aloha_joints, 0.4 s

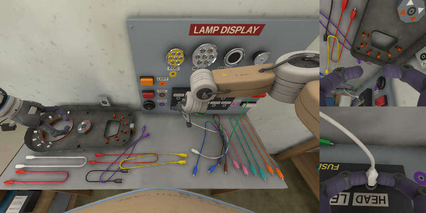R joints 89 11 -108 94 -68 -35 82, 485 -116 968, 53 0 -85, 0 100 0, 9, tips 0 -14 130, 0 12 130. L joints 128 81 -124 127 -64 13 -11, 331 343 1074, 22 -38 -90, 87 50 0, 26, tips 0 22 130, 0 -21 131. Torso joints 604. Base. Head 0 50. Camera 93 3 1469, 64 0 -77, 0 -100 0
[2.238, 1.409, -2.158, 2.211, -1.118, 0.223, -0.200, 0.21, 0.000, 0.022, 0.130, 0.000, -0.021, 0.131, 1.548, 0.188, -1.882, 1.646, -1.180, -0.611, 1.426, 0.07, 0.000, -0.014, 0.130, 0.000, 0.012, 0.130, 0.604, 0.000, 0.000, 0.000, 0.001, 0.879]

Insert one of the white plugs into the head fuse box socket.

[2.237, 1.408, -2.158, 2.210, -1.117, 0.224, -0.199, 0.21, 0.000, 0.022, 0.130, 0.000, -0.021, 0.130, 1.547, 0.188, -1.882, 1.631, -1.170, -0.607, 1.410, 0.00, 0.000, -0.006, 0.124, 0.000, 0.001, 0.124, 0.604, 0.000, 0.000, 0.000, 0.001, 0.879]
